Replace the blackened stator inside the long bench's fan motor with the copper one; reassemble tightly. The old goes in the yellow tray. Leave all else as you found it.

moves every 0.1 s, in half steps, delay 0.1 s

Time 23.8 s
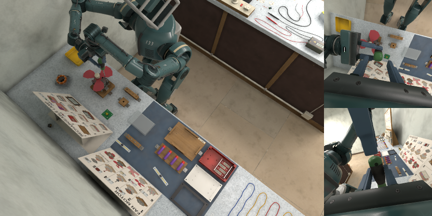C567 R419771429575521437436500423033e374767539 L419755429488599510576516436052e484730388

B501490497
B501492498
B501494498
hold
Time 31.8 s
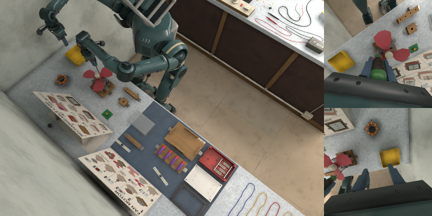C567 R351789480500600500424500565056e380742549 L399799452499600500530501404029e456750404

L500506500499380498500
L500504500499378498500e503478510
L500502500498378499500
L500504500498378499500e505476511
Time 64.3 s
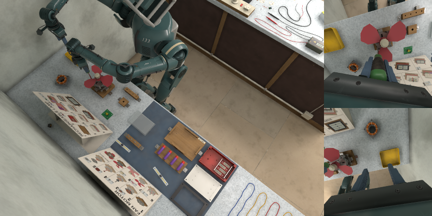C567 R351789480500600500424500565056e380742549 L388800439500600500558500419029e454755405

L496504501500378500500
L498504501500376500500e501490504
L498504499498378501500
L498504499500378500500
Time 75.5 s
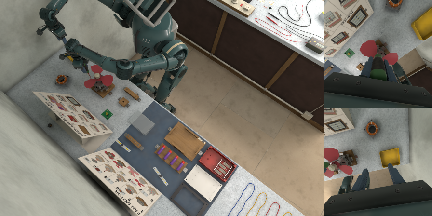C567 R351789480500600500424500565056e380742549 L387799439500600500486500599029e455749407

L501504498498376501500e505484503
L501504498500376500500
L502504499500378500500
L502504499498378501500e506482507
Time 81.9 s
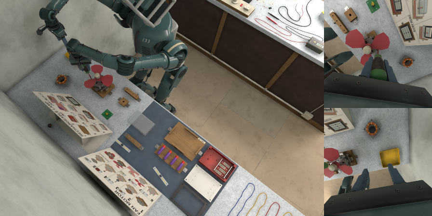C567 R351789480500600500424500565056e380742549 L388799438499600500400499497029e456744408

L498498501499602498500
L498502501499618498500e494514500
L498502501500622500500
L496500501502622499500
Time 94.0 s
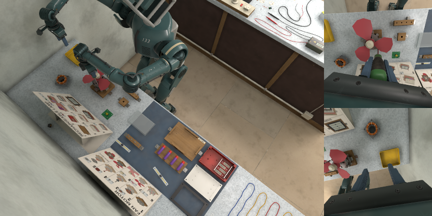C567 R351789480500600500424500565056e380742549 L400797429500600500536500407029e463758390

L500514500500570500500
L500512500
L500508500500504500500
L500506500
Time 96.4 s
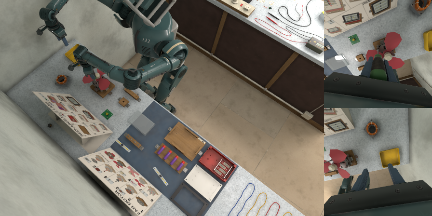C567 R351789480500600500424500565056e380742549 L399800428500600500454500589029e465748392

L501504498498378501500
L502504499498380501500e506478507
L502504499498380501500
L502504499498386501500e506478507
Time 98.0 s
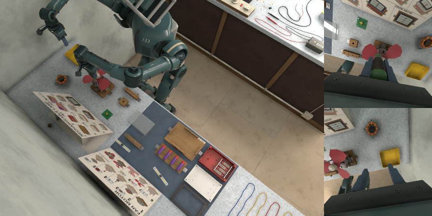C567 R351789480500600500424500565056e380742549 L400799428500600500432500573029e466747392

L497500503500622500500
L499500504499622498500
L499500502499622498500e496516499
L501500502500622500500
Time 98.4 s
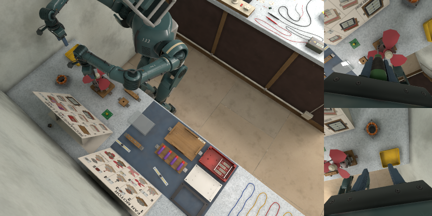C567 R351789480500600500424500565056e380742549 L399799428500600500515500599029e464751392

L501500502500622500500e496512499
L501500502502622499500
L501500502502622499500e498510499
L501500502500622500500
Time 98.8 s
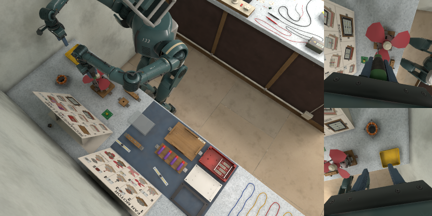C567 R351789480500600500424500565056e380742549 L399799429500600501587500550029e464754391

L502498501500622500500
L502500501500624500500e499514496
L502500501500624500500
L504500499500622500500e498508499
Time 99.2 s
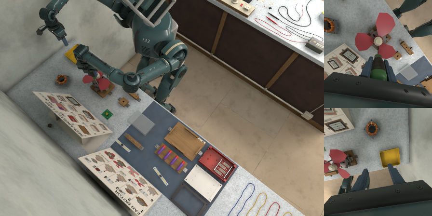C567 R351789480500600500424500565056e380742549 L400799429500600500593500463029e463756391

L502500499502622499500
L501498498502622499500
L502500499500618500500e499506498
L502504499500600500500
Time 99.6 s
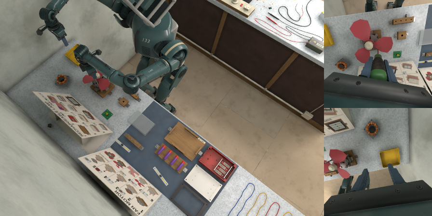C567 R351789480500600500424500565056e380742549 L400799429500600500530500405029e463759390

L500506500500566500500
L500506500500492500500
L500504500500422500500e502494499
L498504501500386500500
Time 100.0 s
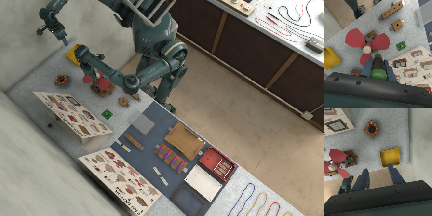C567 R351789480500600500424500565056e380742549 L400800429500600500529500404029e463759390

L498504501500378500500
L498504501498376501500e499488504
L498504501498376501500
L496504501500376500500
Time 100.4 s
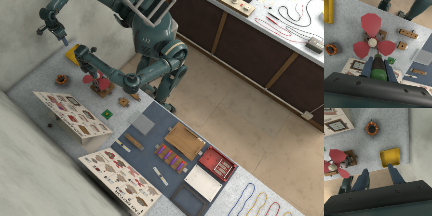C567 R351789480500600500424500565056e380742549 L400800429500600500592500461029e463757390

L496504499500376500500e501486504
L498504499500376500500
L498504499498378501500
L498504499498378501500e504488501
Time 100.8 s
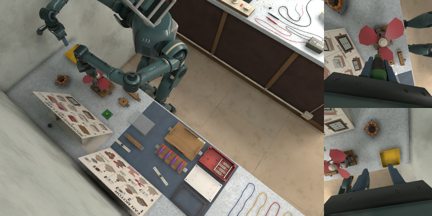C567 R351789480500600500424500565056e380742549 L399799429500600500588500547029e463754391

L497504497500376500500
L499504496500376500500e504484501
L499504498500378500500
L499504498498378501500
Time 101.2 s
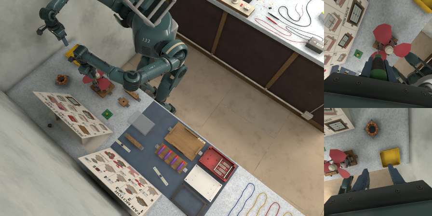C567 R351789480500600500424500565056e380742549 L399799428500600500519500598029e464751391

L501504498498378501500e505482503
L501504498500376500500
L501504498500376500500
L501504498500378500500e505480505
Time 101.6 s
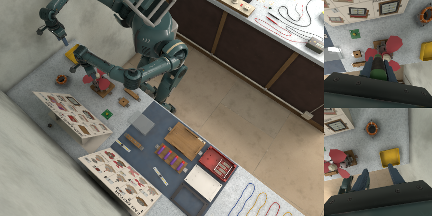C567 R351789480500600500424500565056e380742549 L399799428500600500436500577029e465748392

L502504499498378501500
L502504501498378501500
L502504499498386501500e504480507
L502504499500428500500
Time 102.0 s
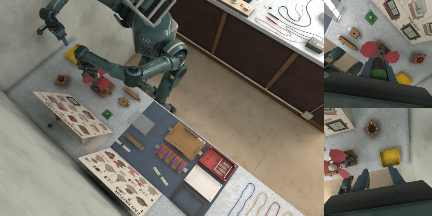C567 R351789480500600500424500565056e380742549 L400799428500600500400500501029e466744393

L500504500500472500500
hold
hold
L500500500500514500500
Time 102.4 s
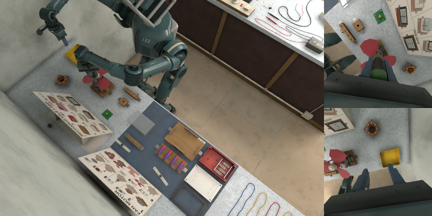C567 R351789480500600500424500565056e380742549 L400799428500600500401500489029e467743393

L499496498500536500500
L498496499500572500500e498508499
L498496499500604500500
L496498501500618500500
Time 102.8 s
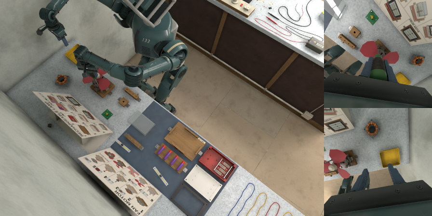C567 R351789480500600500424500565056e380742549 L400799428500600500407500537029e466745393

L498500501500622500500e491516498
L499500502500622500500
L499500502500622500500
L499500502500622500500e493518498
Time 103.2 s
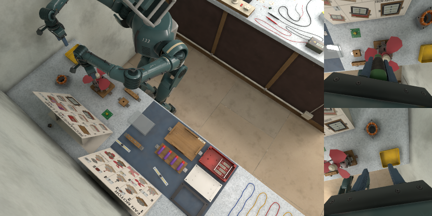C567 R351789480500600500424500565056e380742549 L399799428500600500471500596029e465749392

L499500502500622500500
L501500504500622500500
L501500504499622498500e496512501
L501500502500622500500
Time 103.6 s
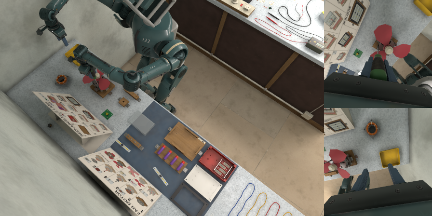C567 R351789480500600500424500565056e380742549 L399799429500600500556500583029e464753391

L501498502500622500500
L502500501500622500500e498510499
L502500501500624500500
L502500501500622500500
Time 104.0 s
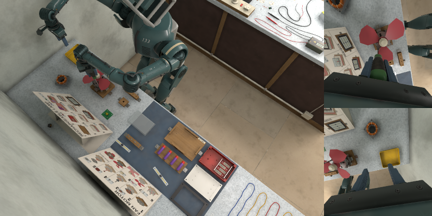C567 R351789480500600500424500565056e380742549 L400799429500600500600500507029e463755391

L502500499500622500500e501510496
L502500499502622499500
L502500499500622500500
L501500498500622500500e499508498
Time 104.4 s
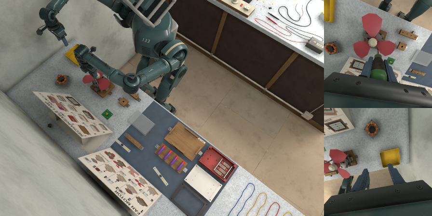C567 R351789480500600500424500565056e380742549 L400799429500600500568500427029e463758390

L501500498500618500500
L501502498500600500500
L502508499500568500500
L500506500500492500500e500498500
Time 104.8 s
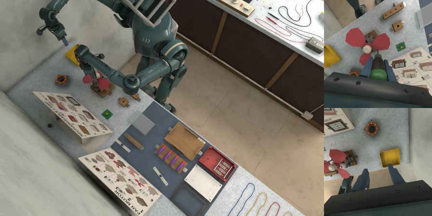C567 R351789480500600500424500565056e380742549 L400799429499600500504500400029e463760390

L499504502500420500500e501490502
L499504502500386500500
L497504503500378500500
L496504501500378500500e502490501
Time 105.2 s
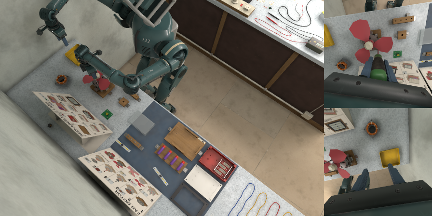C567 R351789480500600500424500565056e380742549 L400799429500600500567500426029e463759390

L496504501500378500500
L498504501500376500500
L498504501500376500500e502488501
L498504499500378500500
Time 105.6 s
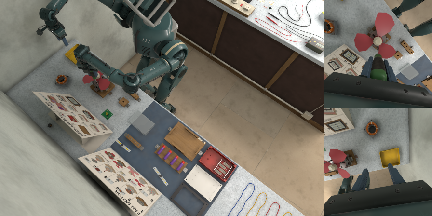C567 R351789480500600500424500565056e380742549 L400799429500600500600500505029e463756391

L498504499500378500500
L498504499500376500500e501484504
L498504499498376501500
L498504499498378501500
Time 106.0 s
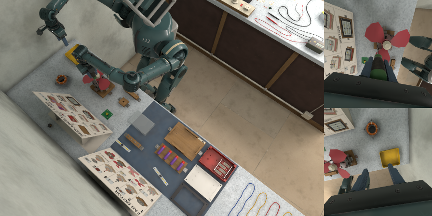C567 R351789480500600500424500565056e380742549 L399799429500600500559500581029e464753391

L499504496500378500500
L499504496500378500500e506484500
L501504498498378501500
L501504498498378501500
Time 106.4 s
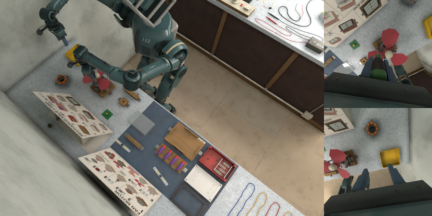C567 R351789480500600500424500565056e380742549 L399799428500600500475500597029e464750392

L501504498498378501500e507482502
L501504498500378500500
L502504499498378501500e505480505
L502504499498378501500
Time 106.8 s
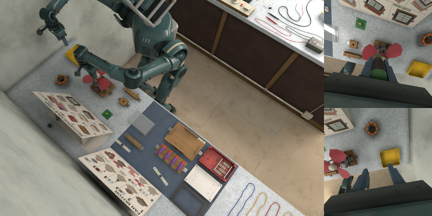C567 R351789480500600500424500565056e380742549 L400799428500600500409500542029e466746392

L502504499498386501500e506478507
L502504499500426500500
hold
hold
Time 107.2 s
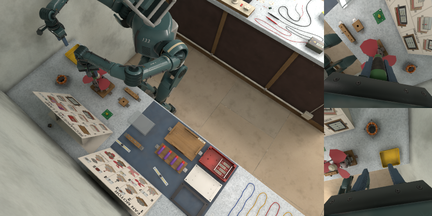C567 R351789480500600500424500565056e380742549 L400799428499600500401500489029e467743393

hold
L500500500499514498500
L500496500499536498500
L498496501500572500500
L498496501500602500500e495514497
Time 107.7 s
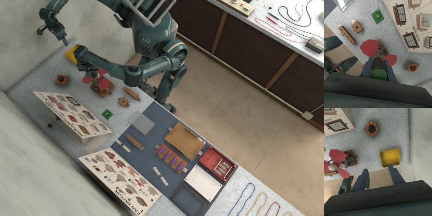C567 R351789480500600500424500565056e380742549 L400799428500600500400500508029e466745393

L498498501500618500500
L498500501500622500500e495516497
L498500501500622500500
L498500501500622500500
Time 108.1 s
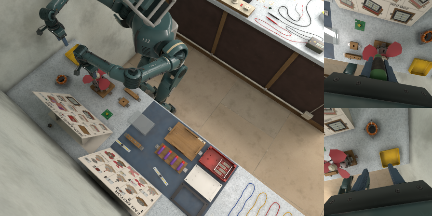C567 R351789480500600500424500565056e380742549 L399799428500600500441500581029e465749392

L499500502500622500500e492514500
L499500502500622500500
L499500502500622500500
L501500502499622498500e498514499
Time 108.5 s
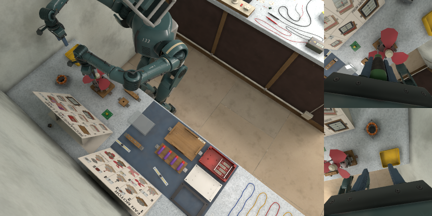C567 R351789480500600500424500565056e380742549 L399799428499600500526500597029e464753391

L501500502499622498500
L501500504500624500500e499508498
L502500501502624499500
L502498501502622499500
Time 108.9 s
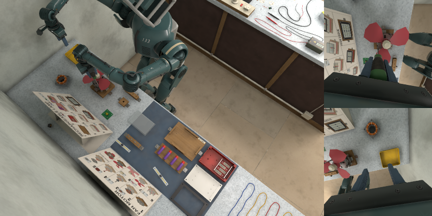C567 R351789480500600500424500565056e380742549 L399799429500600500592500540029e463755391

L502500499500622500500e498510499
L502500499500622500500
L502500499500622500500
L502500499500622500500e499508498
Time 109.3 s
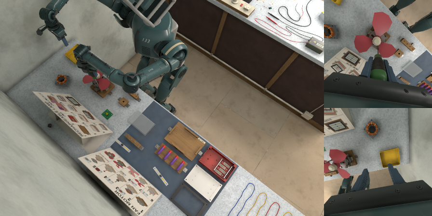C567 R351789480500600500424500565056e380742549 L400799429500600500588500453029e463758391

L502500499500622500500
L502500499502618499500
L502504499502600499500
L499506498500566500500e501504498
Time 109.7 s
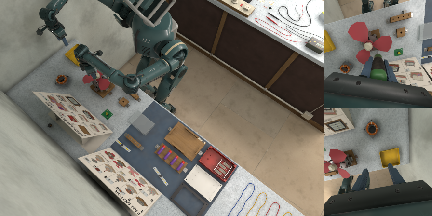C567 R351789480500600500424500565056e380742549 L400799429500600500521500402029e462760390

L500506500500492500500
L500504500500422500500
L498504501500386500500e501490502
L498504501500378500500
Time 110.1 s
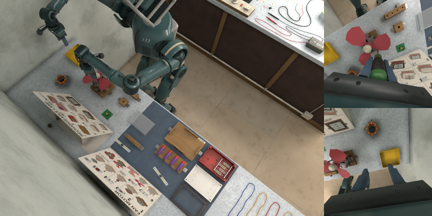C567 R351789480500600500424500565056e380742549 L400799429500600500539500408029e463759390

L499504502498376501500
L498504501498376501500e501492502
L496504501500378500500
L496504499500378500500e501486504
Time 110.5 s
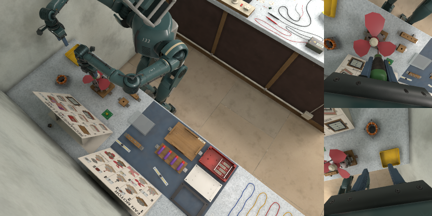C567 R351789480500600500424500565056e380742549 L400799429499600500596500472029e463757390

L498504499500376500500
L498504499500376500500
L498504499500376500500e502488501
L498504499498378501500
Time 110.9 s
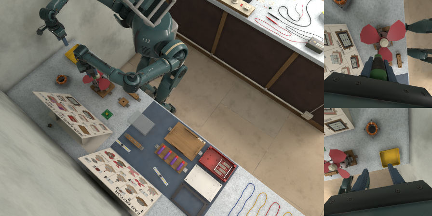C567 R351789480500600500424500565056e380742549 L399799429500600500583500556029e463755391

L499504498498378501500
L499504498500376500500e504486501
L499504496500376500500
L499504498500378500500
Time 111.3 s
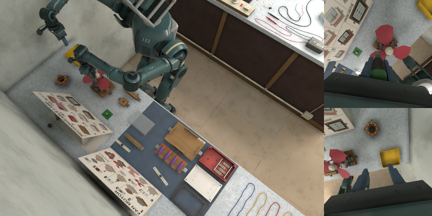C567 R351789480500600500424500565056e380742549 L399799428500600500508500600029e464752391

L501504498498378501500e505482503
L502504499498376501500
L502504499498376501500
L502504499500378500500e505482503
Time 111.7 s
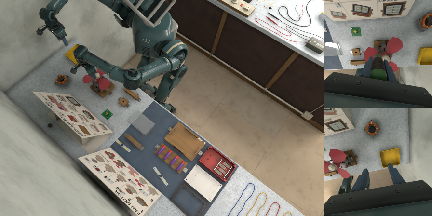C567 R351789480500600500424500565056e380742549 L400799428500600500428500569029e465748392

L502504499500378500500
L502504499500386500500e506476507
L502504499500426500500
L500504500
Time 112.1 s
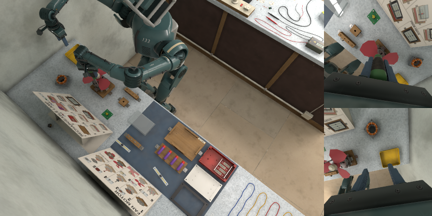C567 R351789480500600500424500565056e380742549 L400799428500600501400500495029e466744393

hold
hold
L500500500498514501500
L500494500500536500500
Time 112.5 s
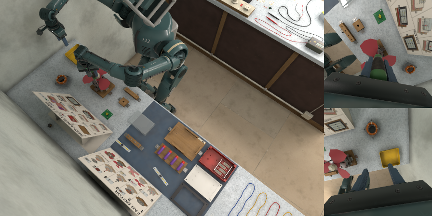C567 R351789480500600500424500565056e380742549 L400799428500600500400500493029e466744393

L498494501500572500500
L498498499500602500500
L498500501500618500500e493518498
L498500501500622500500
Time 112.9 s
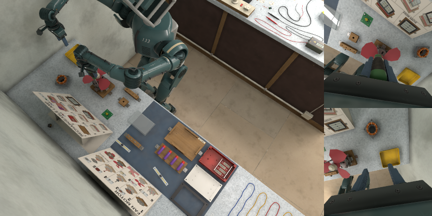C567 R351789480500600500424500565056e380742549 L400798428500600500417500556029e466748392

L499500502500622500500
L499500502500622500500e492514500
L499500502499622498500
L499500502500622500500
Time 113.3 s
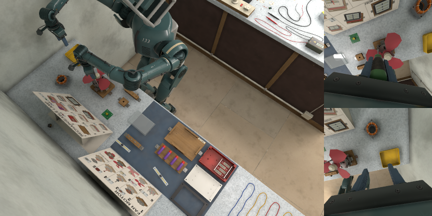C567 R351789480500600500424500565056e380742549 L399799428500600500493500600029e464751391

L499500502502622499500e496512499
L501500502500622500500
L501498502500622500500
L502500501500622500500e498512499
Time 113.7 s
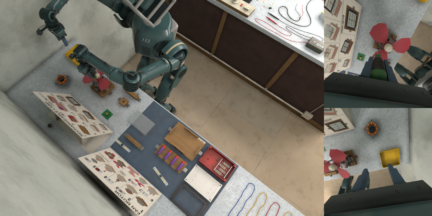C567 R351789480500600500424500565056e380742549 L399798429500600500573500568029e463754391

L501500502500622500500
L502500501500624500500
L502500501500624500500e498510499
L502500499500622500500
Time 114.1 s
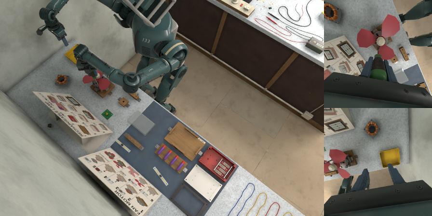C567 R351789480500600500424500565056e380742549 L400799429500600500599500485029e463757391

L502498499500622500500
L502500499502622499500e499506498
L502500499502622499500
L501500498500618500500
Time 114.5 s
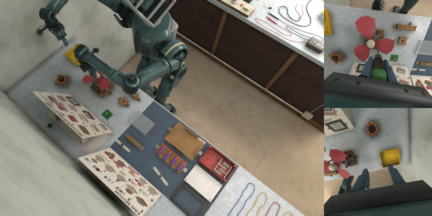C567 R351789480500600500424500565056e380742549 L400798429500600500550500413029e463759390

L502504499500600500500
L500506500500566500500
L500506500500492500500e500496500
L500504500500422500500e502490499
